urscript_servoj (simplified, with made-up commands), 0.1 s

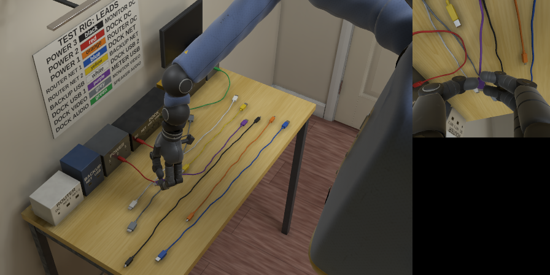R joints 83 31 -118 100 -47 -12 1, 725 -85 80, 10 19 -98, -90 44 -1, 4, tips 0 -16 160, 15 6 161, -15 14 161. Torso joints 921. Base. Camera -12 810 1370, 39 -61 -69, -84 -55 0
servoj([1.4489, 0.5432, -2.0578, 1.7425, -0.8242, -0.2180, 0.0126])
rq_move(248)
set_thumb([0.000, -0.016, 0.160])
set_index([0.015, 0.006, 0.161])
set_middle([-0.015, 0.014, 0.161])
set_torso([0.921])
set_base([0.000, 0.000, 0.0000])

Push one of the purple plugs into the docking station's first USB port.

servoj([1.4501, 0.5927, -2.0471, 1.7445, -0.8294, -0.2486, 0.1270])
rq_move(255)
set_thumb([0.000, -0.009, 0.155])
set_index([0.015, 0.001, 0.158])
set_middle([-0.015, 0.008, 0.158])
set_base([0.000, 0.000, -0.0006])
